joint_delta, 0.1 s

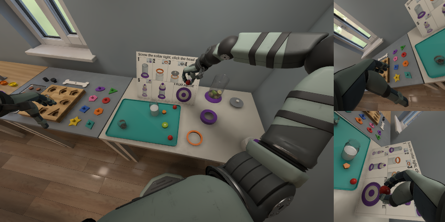R joints 152 43 20 101 29 -19 -61, 541 -304 212, -1 -7 -100, 90 44 -4, 21, tips 13 22 104, 20 56 105, 6 56 105, -8 35 50. L joints 161 54 47 118 69 -11 -31, 462 279 299, 0 -1 -100, -100 0 0, 81, tips 13 10 103, 18 -89 104, 3 -89 105, -11 -90 102. Torso joints 669. Base. Head -20 54. Camera 122 -25 612, 55 -20 -81, -34 -94 0

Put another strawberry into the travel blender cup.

R539545444458515467457485t500505499i500497499m500497499 L499500500499500500500500
